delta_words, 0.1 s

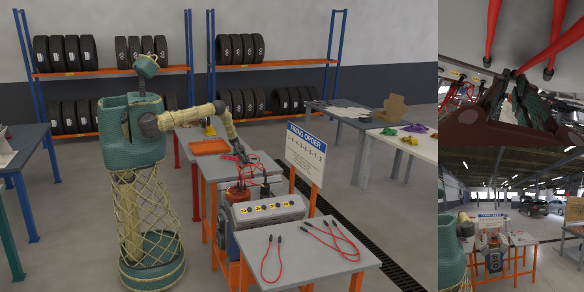R 209 1079 2399, 40 54 -74, 88 0 47, 15. Base. Camera 1128, 0 37 93, 100 1 0

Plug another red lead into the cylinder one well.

R left 18 up 33 away 6 tipaway 1 cw 2 tipright 2 close 15 B500500500
